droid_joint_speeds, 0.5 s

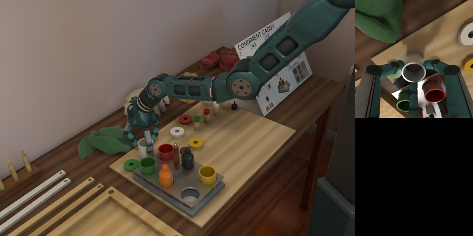R joints -45 30 52 12 -43 161, 440 382 70, 0 0 -100, -53 -85 0, 51, tips 0 -34 153, 29 17 153, -29 17 153. Torso joints 815. Base. Camera -532 614 887, 76 -28 -59, -37 -93 -5

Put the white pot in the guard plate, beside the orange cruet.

[0.00, 0.00, 0.01, 0.00, -0.01, 0.00, 0.80, 0.000, 0.053, -0.021, -0.061, -0.035, -0.031, 0.062, -0.034, -0.029, 0.000, 0.000, 0.000, 0.000]
